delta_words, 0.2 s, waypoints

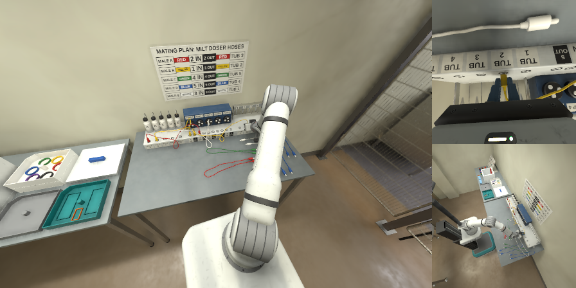R 228 671 816, -18 56 81, -97 0 -22, 13. Base. Head -17 47. Camera 747, 0 73 68, 100 0 0

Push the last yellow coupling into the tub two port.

R left 1 down 15 near 1 tipnear 2 close 13 B500500500 E500499
